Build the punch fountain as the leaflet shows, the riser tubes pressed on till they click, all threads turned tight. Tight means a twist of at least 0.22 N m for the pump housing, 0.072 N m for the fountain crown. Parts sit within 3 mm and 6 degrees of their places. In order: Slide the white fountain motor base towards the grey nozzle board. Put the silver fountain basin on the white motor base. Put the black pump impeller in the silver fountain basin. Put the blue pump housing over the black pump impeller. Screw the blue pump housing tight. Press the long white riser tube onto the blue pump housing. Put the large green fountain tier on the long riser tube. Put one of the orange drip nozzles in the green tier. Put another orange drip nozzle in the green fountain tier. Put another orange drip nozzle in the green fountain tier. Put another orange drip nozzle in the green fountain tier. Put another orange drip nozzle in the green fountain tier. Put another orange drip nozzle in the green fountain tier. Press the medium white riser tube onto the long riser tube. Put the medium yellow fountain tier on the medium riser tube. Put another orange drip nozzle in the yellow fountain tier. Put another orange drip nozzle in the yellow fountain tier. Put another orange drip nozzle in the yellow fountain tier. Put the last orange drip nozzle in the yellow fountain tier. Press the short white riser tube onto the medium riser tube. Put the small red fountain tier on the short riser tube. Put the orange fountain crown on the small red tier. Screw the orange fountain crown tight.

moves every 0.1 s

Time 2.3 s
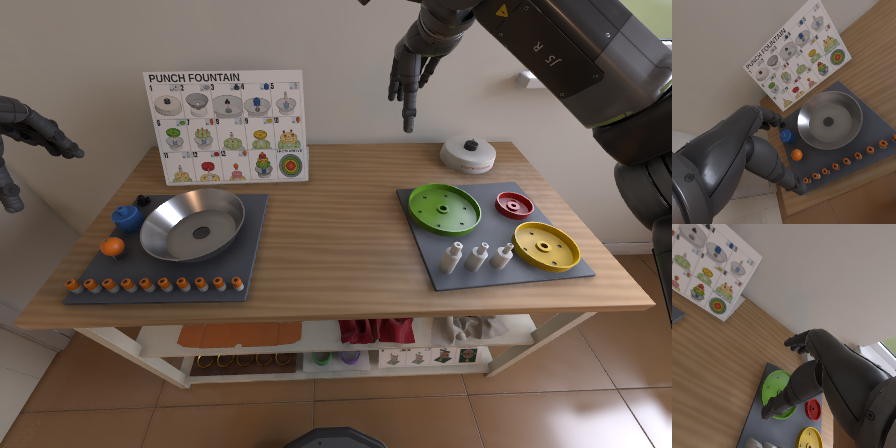C547 R531550366500600500497500600096t515488623i521606624m504606625r487607622l472604602e591538303 L403557328500600500503500400096t515512623i521394624m504394625r487393622l472396602e370555251 E498539

R501499499 L501499499
R501495498 L501495498
R501488497501500500500e501484495 L501488498501500500500e502495502
R501479497e502471491 L501479498e504489503
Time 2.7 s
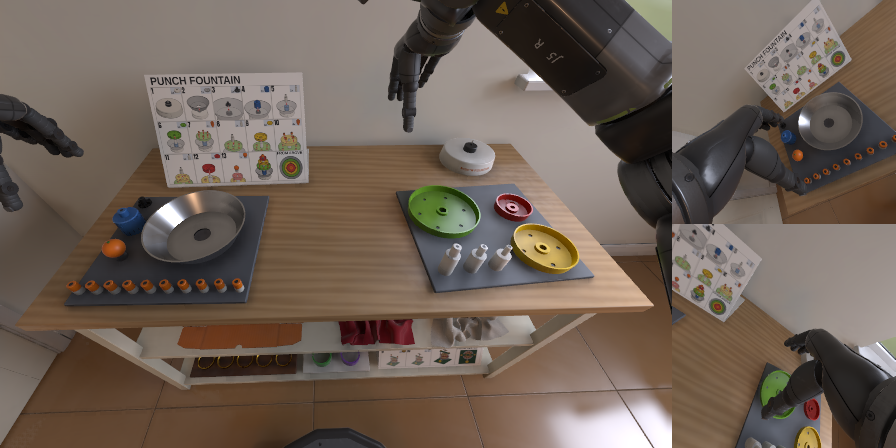C546 R531549367500600500497500600096t515488623i521606624m504606625r487607622l472604602e591538303 L403556329500600501503501400096t515512623i521394624m504394625r487393622l472396602e370557252 E498539

R502472497e500466490 L501473497e505484505
R502475498e498472492 L502475497e506485506
R501475500e497472493 L501475499e506484505
R501477500e497471493 L501476501e505481502
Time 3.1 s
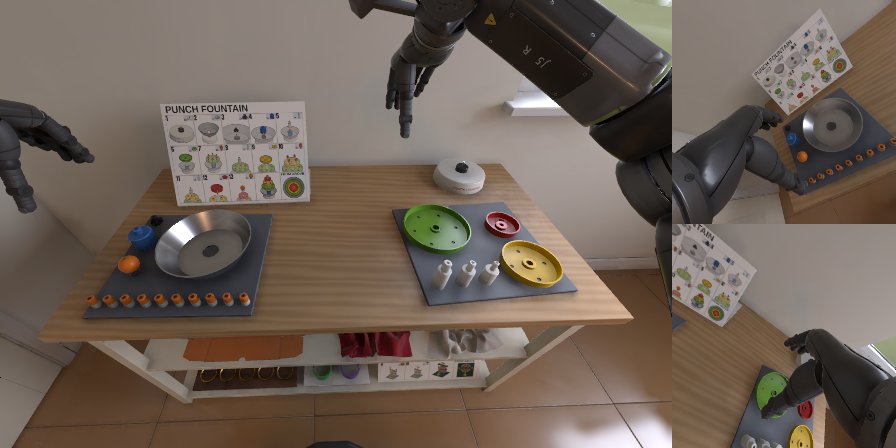C544 R531549373500600500497500600096t515488623i521606624m504606625r487607622l472604602e590535306 L403556334500600501503501400096t515512623i521394624m504394625r487393622l472396602e372561260 E498539

R501479500e498472493 L501478500e504480500
R501479499e498473494 L501478499e504480500
R501477500e497472494 L501476500e504480502
R501481500e497476495 L502480500e504484503
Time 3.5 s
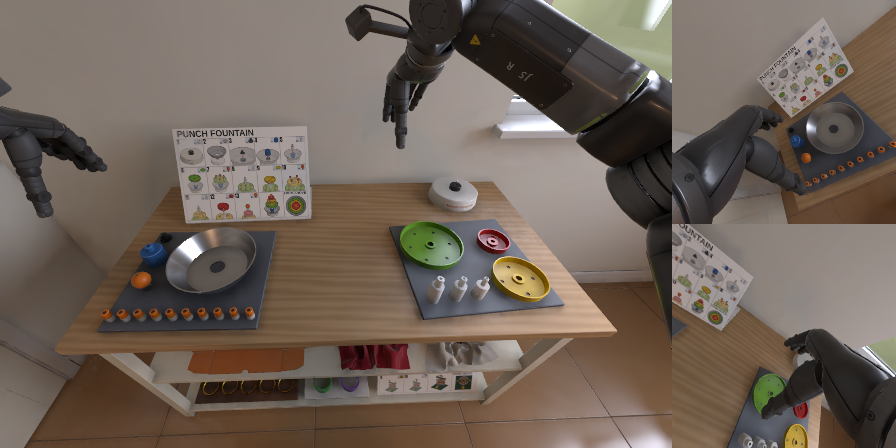C541 R531551378500600500497500600096t515488623i521606624m504606625r487607622l472604602e589534308 L402557339500600500503500400096t515512623i521394624m504394625r487393622l472396602e374563265 E498539

R501486501e498481496 L502486500e504488502
R501494500e500486497 L501493500e503492499
R501499499499500500500
R502500499
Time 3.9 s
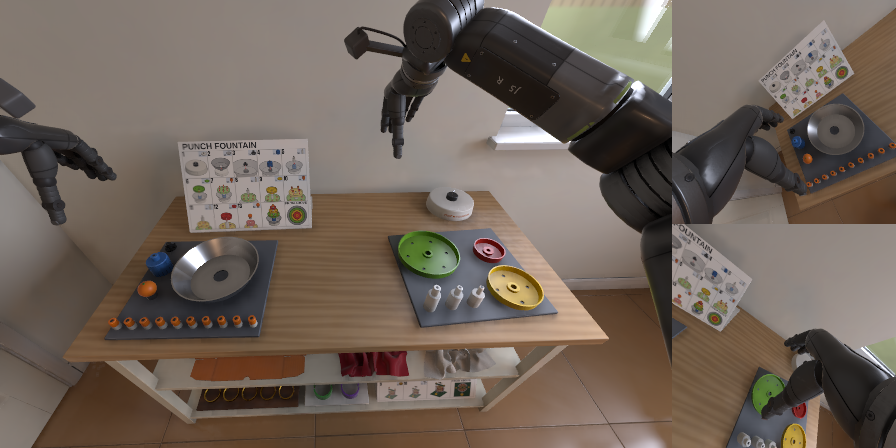C540 R531555380500600499497501600096t515488623i521606624m504606625r487607622l472604602e589534308 L402561342500600501503501400096t515512623i521394624m504394625r487393622l472396602e375565267 E498539

L501499499499500500500
hold
hold
R501498498 B501497506
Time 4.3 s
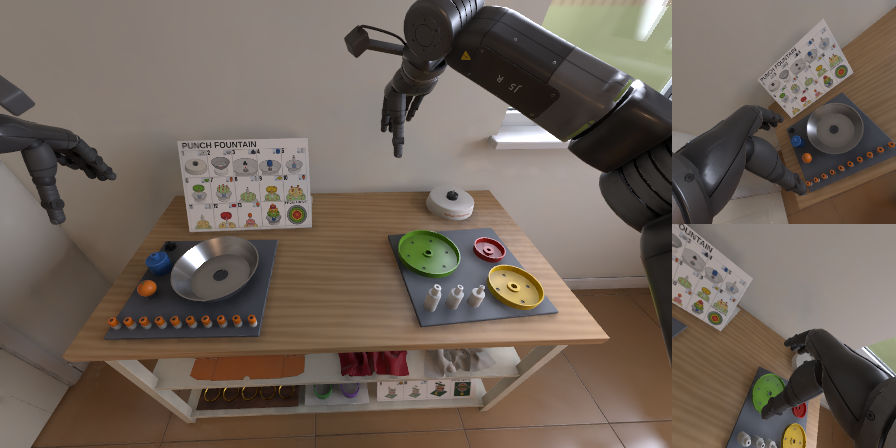C541 R531554380500600499497501600096t515488623i521606624m504606625r487607622l472604602e589533308 L402561342500600499503499400096t515512623i521394624m504394625r487393622l472396602e375565267 E498539

B505490517
B509481532
B513473545
B516466557
